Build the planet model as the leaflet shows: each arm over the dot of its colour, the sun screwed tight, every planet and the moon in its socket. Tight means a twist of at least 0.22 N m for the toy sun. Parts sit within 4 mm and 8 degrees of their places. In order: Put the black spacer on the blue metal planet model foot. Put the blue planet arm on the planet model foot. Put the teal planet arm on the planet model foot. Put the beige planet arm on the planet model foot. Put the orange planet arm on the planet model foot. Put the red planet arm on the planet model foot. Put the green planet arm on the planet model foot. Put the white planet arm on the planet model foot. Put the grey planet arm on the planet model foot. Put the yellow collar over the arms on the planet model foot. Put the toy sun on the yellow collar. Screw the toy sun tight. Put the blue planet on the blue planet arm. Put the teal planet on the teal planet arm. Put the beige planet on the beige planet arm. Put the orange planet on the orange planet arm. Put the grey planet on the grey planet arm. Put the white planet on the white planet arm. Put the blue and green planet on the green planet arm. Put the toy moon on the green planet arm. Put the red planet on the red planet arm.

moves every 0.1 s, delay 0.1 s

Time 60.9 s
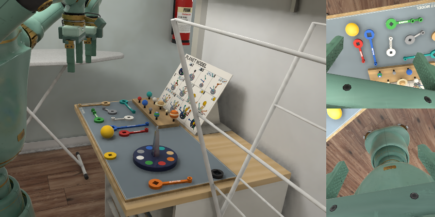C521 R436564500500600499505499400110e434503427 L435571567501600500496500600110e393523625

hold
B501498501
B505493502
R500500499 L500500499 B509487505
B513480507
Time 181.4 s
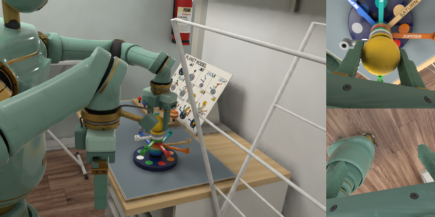C521 R479589379500600500516500401110e434551325 L505612503500600500577500437051e462562560

L500499499500554500500
L500499499499555500500
L500499499499555500500
L500499499499554499500e498519495
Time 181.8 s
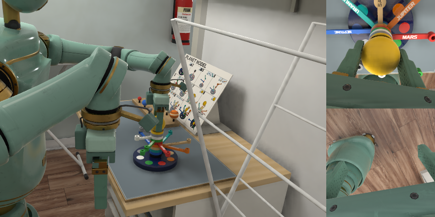C521 R479589379500600500516500401110e434551325 L505612503500600500505500400051e462568559

L500499499499554499500
L500499499499553500500
L500499499498547500500
L500499499498539500500
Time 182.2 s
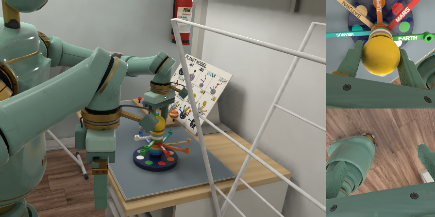C521 R479589379500600500516500401110e434550325 L505612503500600501431501427051e461575557

L500499499499523500500
hold
hold
L500499499498500501514
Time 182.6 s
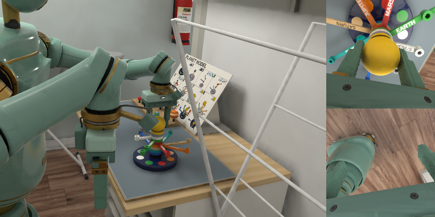C521 R479589379500600500516500401110e434550325 L505612503501600501410501457051e461578556

L500499499498497501500
L500499499499483501500e500499501
L500500500500467501500
L500500501500454500500
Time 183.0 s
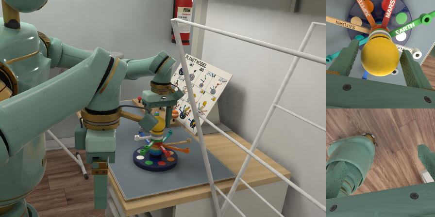C521 R479589379500600500516500401110e434550325 L505612503500600499415500447065e461578556

L499499501500446500500
L499499500500444500500
L500499500500443500500
L500499500500443500500e501487504
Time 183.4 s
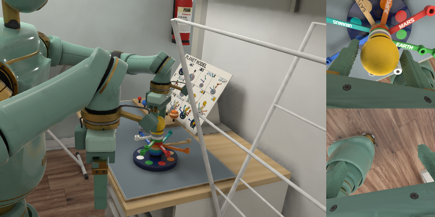C521 R479589379500600500516500401110e434551325 L505612503501600499477499403065e461571559

L500499500500443500500
L499500501500443501500
L499499501500442501500
L500499500501443501500
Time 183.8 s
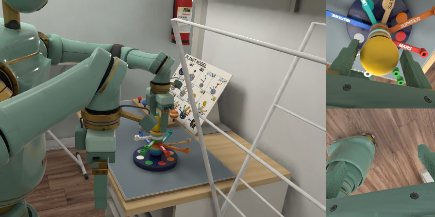C521 R479589379500600500516500401110e434551325 L505612503501600500560499420065e462564561

L500499500501443500500
L499499500500443500500
L499499501500442500500
L499499501500442501500
